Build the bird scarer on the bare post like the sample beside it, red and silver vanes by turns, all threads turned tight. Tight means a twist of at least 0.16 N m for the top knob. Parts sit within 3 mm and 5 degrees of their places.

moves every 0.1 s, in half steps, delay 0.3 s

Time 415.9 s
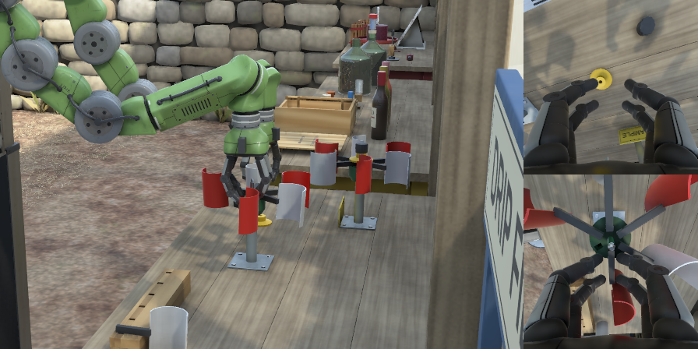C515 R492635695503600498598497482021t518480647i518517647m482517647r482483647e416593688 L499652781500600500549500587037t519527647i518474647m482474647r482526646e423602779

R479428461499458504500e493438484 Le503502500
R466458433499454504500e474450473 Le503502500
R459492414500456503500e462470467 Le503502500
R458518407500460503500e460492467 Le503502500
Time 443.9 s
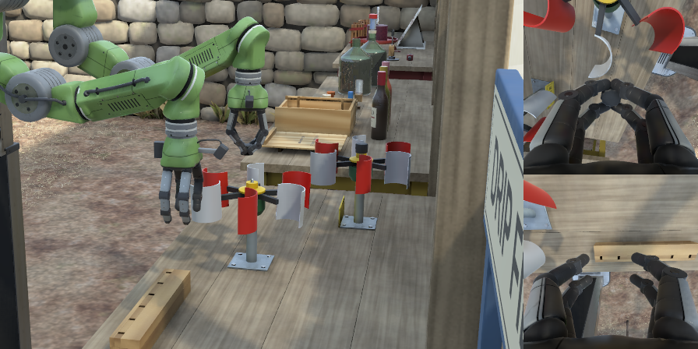C515 R461632653500600500481500402060t518462647i518538647m482538647r482462647e388580676 L491620738499600501400499497000t519507645i518492646m482494645r482507646e425585764

L506472400
L504506412
L504540429
L501554460
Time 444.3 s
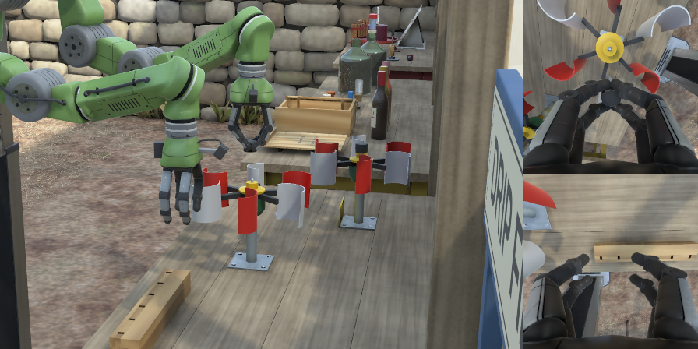C515 R461632653500600500481500402060t518462647i518538647m482538647r482462647e387580676 L493613716499600501400499497000t519507645i518492646m482494645r482506646e432578753

L500548489
L497530503
Lt499492496i500515493m500514493r500484492
hold
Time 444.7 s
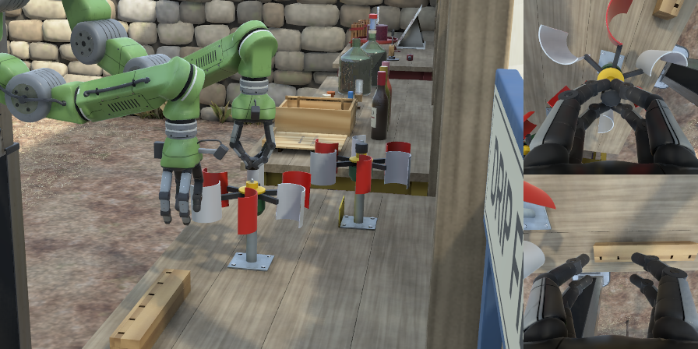C515 R461632653500600500481500402060t518462647i518538647m482538647r482462647e387580676 L494623705499600501400499497000t519507645i518492646m482494645r482506646e434584747

hold
hold
hold
L500498503
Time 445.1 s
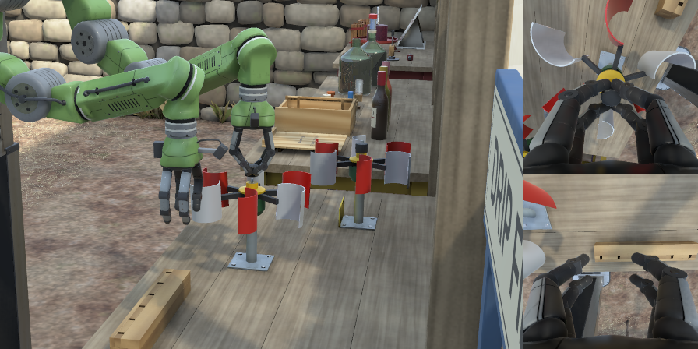C515 R461632653500600500481500402060t518462647i518538647m482538647r482462647e387580676 L494624705499600500400499497000t519507645i518492646m482494645r482507646e434585747

L500498506
hold
hold
hold
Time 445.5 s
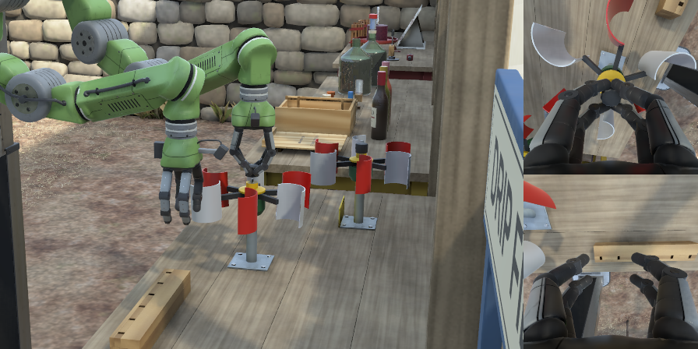C515 R461632653500600500481500402060t518462647i518538647m482538647r482462647e387580676 L494624706499600500400499497000t519507645i518492646m482494645r482507646e434585748

L497506500
L497512500
L496514501
L497512503
L497508503
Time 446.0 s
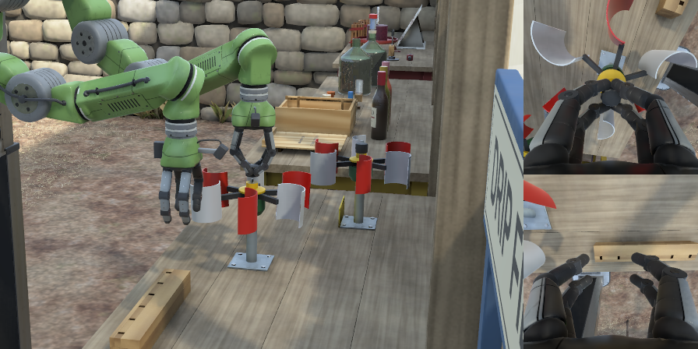C515 R461632653500600500481500402060t518462647i518538647m482538647r482462647e387580676 L494625706499600500400499498000t519507645i518492646m482494645r482507646e434586748

Li500517491m500515492r500482491
Lt499489495i500519490m500518491r500480490
Lt499488494i500521489m500520489r500478488
L497502500500506500500t499487493i500522488r500477487
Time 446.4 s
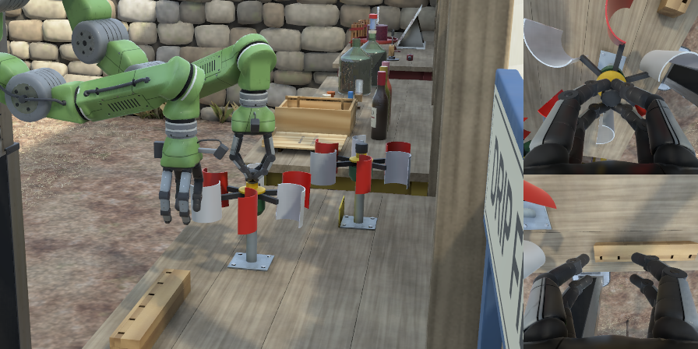C515 R461632653500600500481500402060t518462647i518538647m482538647r482462647e387580676 L494627706500600500400500497000t519507645i518492646m482494645r482507646e434586748

L497502500500544500500
L496502501499584501500t499487493m500521488
L496502501499604501500
L497502500500608500500
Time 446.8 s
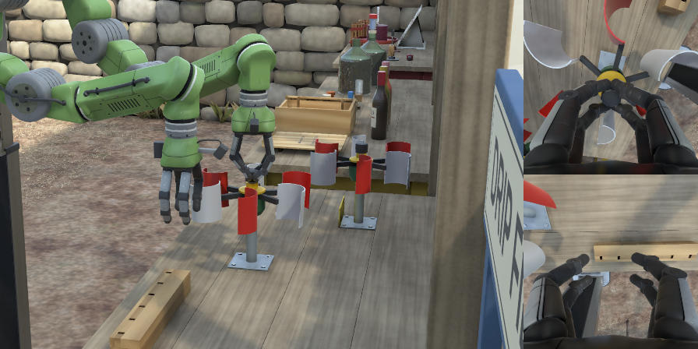C515 R461632653500600500481500402060t518462647i518538647m482538647r482462647e388580676 L494627706500600500401500510000t519507645i518493645m482495645r482507646e434586748

L496502501500610500500
L497502503499610501500
L497502503499608501500
L497500503500608500500
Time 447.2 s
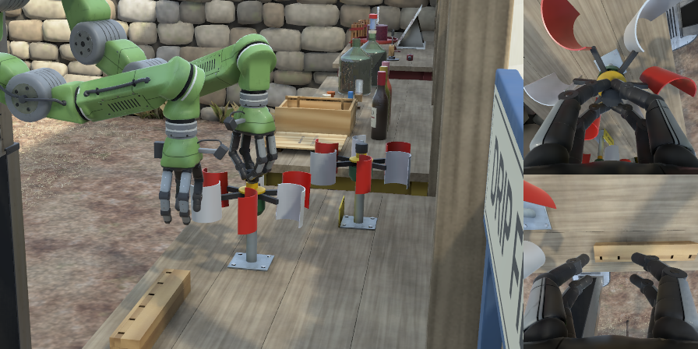C515 R461632653500600500481500402060t518462647i518538647m482538647r482462647e387580676 L494627706500600500436500577000t519506645i518493645m482495645r482507646e433584748

L497500503500610500500
L497500503499608501500
L497500503499606501500
L497500503500606500500
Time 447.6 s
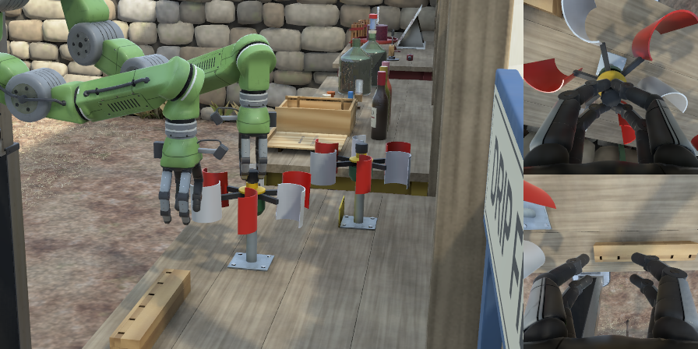C515 R461632653500600500481500402060t518462647i518538647m482538647r482462647e387580676 L494627705499600500511500599000t519506645i518493645m482495645r482507646e433582748

L497500503499608499500
L499500504499608501500
L500500503500608500500
L500500503500608500500
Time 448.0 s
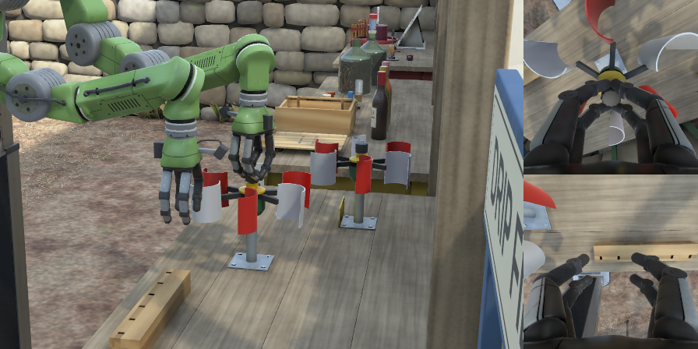C515 R461632653500600500481500402060t518462647i518538647m482538647r482462647e387580676 L494627705499600500579500562000t519506645i518493645m482495645r482507646e432579749

L500500503499606499500
L500500503497606500500
L500500503500608500500
L500500503500608500500
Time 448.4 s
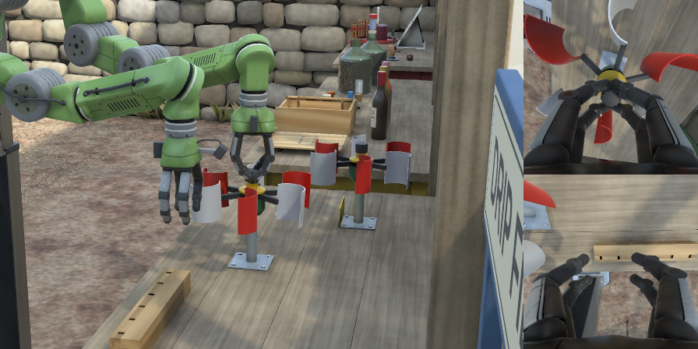C515 R461632653500600500481500402060t518462647i518538647m482538647r482462647e388580676 L494627706499600500599501487000t519506645i518493645m482495645r482506646e432576749

L499500501499608499500
L499500501499608499500
L499500501500608500500
L499500501499606501500
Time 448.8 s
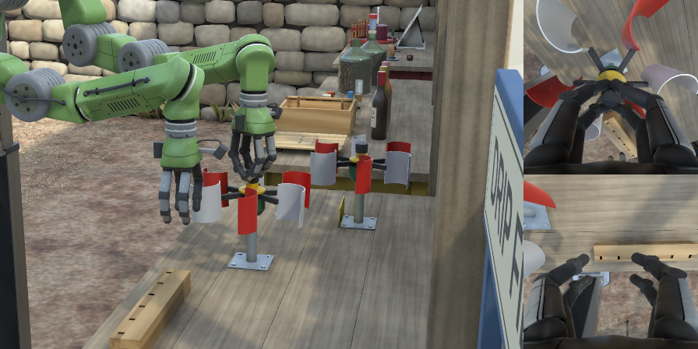C515 R461632653500600500481500402060t518462647i518538647m482538647r482462647e388580676 L494627706499600500560501420000t519506645i518493645m482495645r482506646e431573749

L499500501497606500500
L499500501497608500500t499488494m500520489r500477488
L499500501500608500500t499493496i500515492m500513493r500485492
L499500501500600500500t499504500i500500498m500498499r500500498
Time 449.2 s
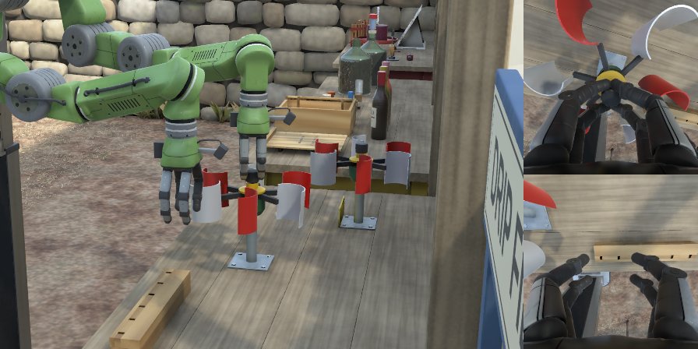C515 R461632653500600500481500402060t518462647i518538647m482538647r482462647e388580676 L494628706499600500485500401000t519506645i518493645m482495645r482507646e431570750

L497500500500564500500t499511502i500490501m500488502r500510501
Re503502500 L497502500500516500500t499512502i500489501m500486502r500512501e501482499
L499500501500458500500t499511502i500489502m500485503r500513502
L500500503500412500500t500504500i500492501m500488502r500506500
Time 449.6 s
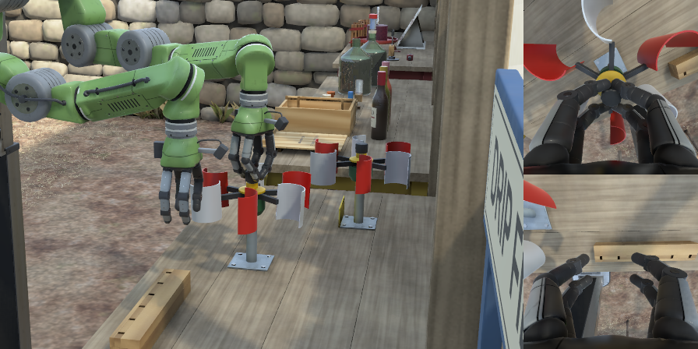C515 R461632653500600500481500402060t518462647i518538647m482538647r482462647e388580676 L494628706499600501427500432004t519510645i518490645m482493644r482509645e431567750

L499500501500392500500i500498501m500497501r500501500
L499498501500390500500t500499500i500501500m500501500
L499498501501390499500m500503500
L499498501501388499500
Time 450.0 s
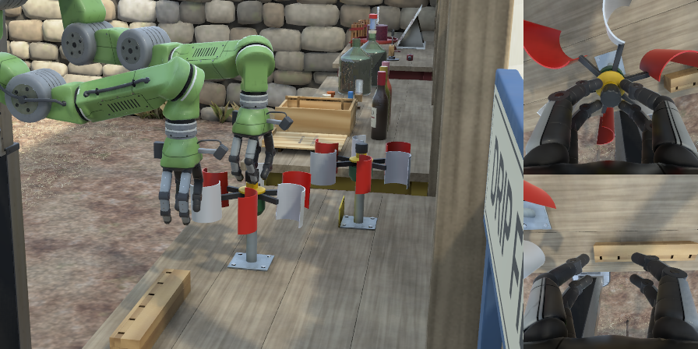C515 R461632653500600500481500402060t518462647i518538647m482538647r482462647e388580676 L494628706499600500470500405024t519520646i518480647m482478647r482520646e431568750

L497498503501388499500
L497498503500390500500
L499498501500390500500
L499498501500390500500
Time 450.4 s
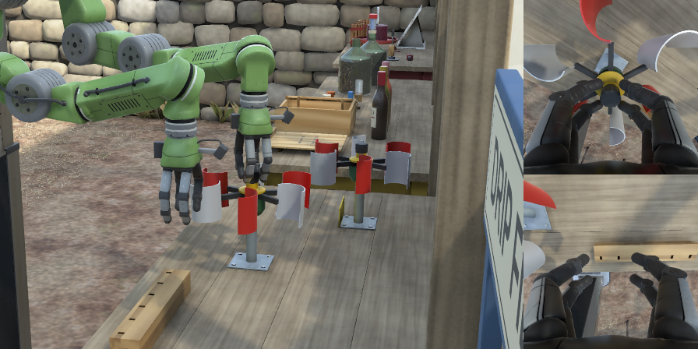C515 R461632653500600500481500402060t518462647i518538647m482538647r482462647e387580676 L494628706499600500550501413022t518519647i518481647m482481647r482519647e431572750

L499498501503390500500
L497500503503388500500
L497498500500388500500
L499498501500390500500
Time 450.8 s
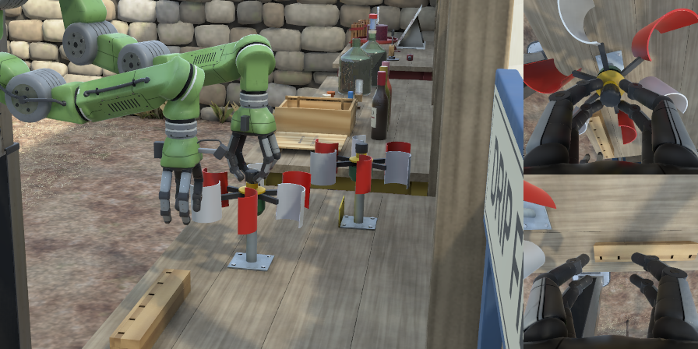C515 R461632653500600500481500402060t518462647i518538647m482538647r482462647e388580676 L494628706499600500597501477022t518519647i518481647m482481647r482519647e432576749

L499498501500390500500
L497500503501390501500
L499498501501390501500
L499498501501390499500
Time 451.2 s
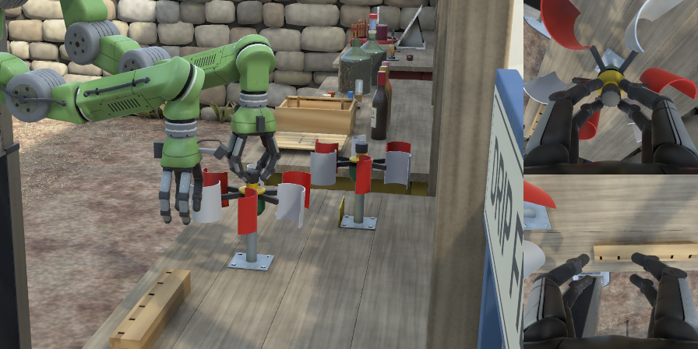C515 R461632653500600500481500402060t518462647i518538647m482538647r482462647e387580676 L494628706499600500583501556022t518519647i518481647m482481647r482519647e432579749

L499498501501388499500
L497500503500390500500
L497500503500390500500
L499498501500390500500
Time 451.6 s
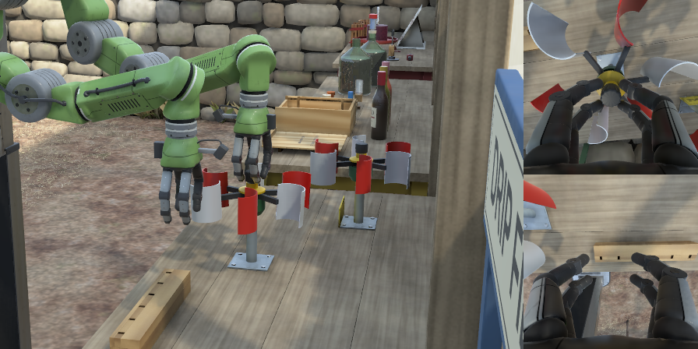C515 R461632653500600500481500402060t518462647i518538647m482538647r482462647e388580676 L494628706499600500515500599022t518519647i518481647m482481647r482519647e433582749

L499498501501388501500
L499498501501390501500t500497500i500503500m500503500r500497500
L497498503501390499500t500495500i500505500m500506500r500495500
L497498503501390499500t500495500i500505500r500495500
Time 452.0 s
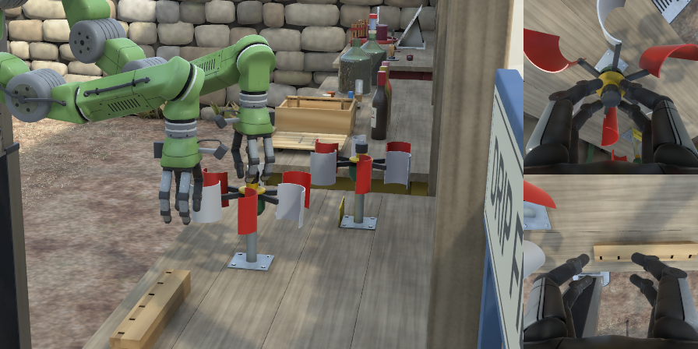C515 R461632653500600500481500402060t518462647i518538647m482538647r482462647e387580676 L494628706499600500438499578022t518519647i518481647m482481647r482519647e433584748

L497500503500390500500t500495500i500505500m500506500r500495500
L499498501500396500500t500495500i500505500m500506500r500495500
L499498501500434500500t500495500i500505500m500501500r500495500
L499498501500476500500t500499500i500505500r500499500
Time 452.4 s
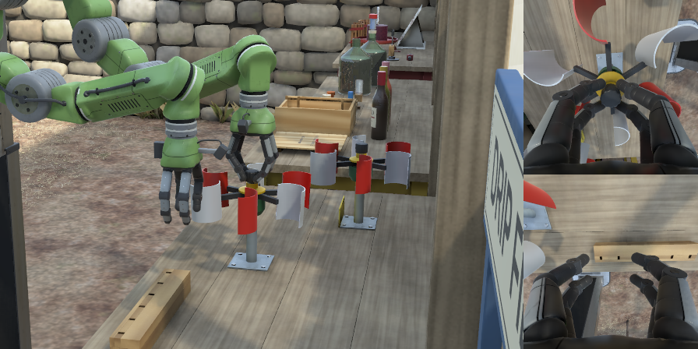C515 R461632653500600500481500402060t518462647i518538647m482538647r482462647e387580676 L494628706499600500400499508011t518513647i518486647m482487647r482514647e434587748

Lt500495498i500507497m500510496r500492497
Lt500491495i500513493m500517492r500486493
L497498503500508500500t500488494i500516491m500520491r500483491
L497498503500546500500m500517492r500483492
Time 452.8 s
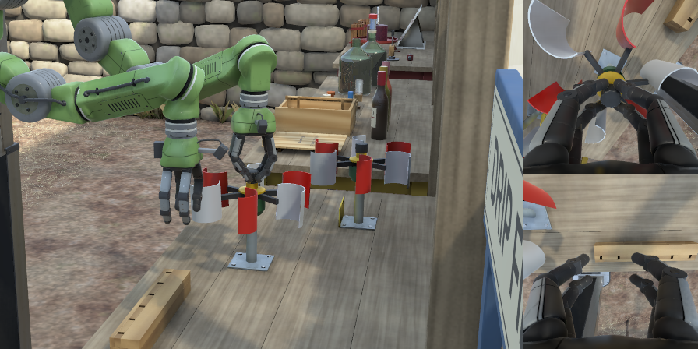C515 R461632653500600500481500402060t518462647i518538647m482538647r482462647e387580676 L494628706499600500402499479005t519511647i518490647m482488647r482511647e434587748

L497498500499586499500t499489495i500516492m500517492r500483492
L496496501499606499500i500516492m500517492
L496496501499610501500t499488494i500518490m500519490r500481490
L499498501499612501500t499487494i500521489m500521489r500479489
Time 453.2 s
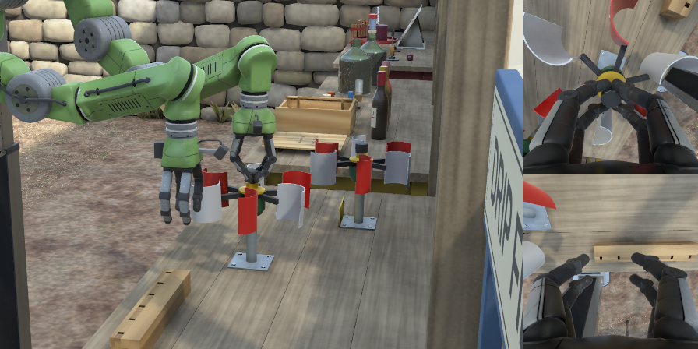C515 R461632653500600500481500402060t518462647i518538647m482538647r482462647e387580676 L494628706499600500401499511000t519508645i518492645m482493645r482509645e434587748

L497496503497612500500t499487493i500522488m500522488
L497496503499610499500r500478489
L497496503500610500500r500479489
L497496503500612500500
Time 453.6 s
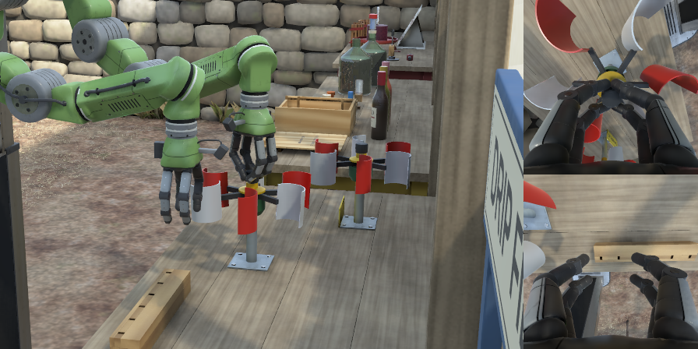C515 R461632653500600500481500402060t518462647i518538647m482538647r482462647e387580676 L494628706499600500441499580000t520506645i518492645m482495645r482507645e433585748

L497496503497612500500
L497496503497610500500
L497496503500610500500
L497496503500610500500
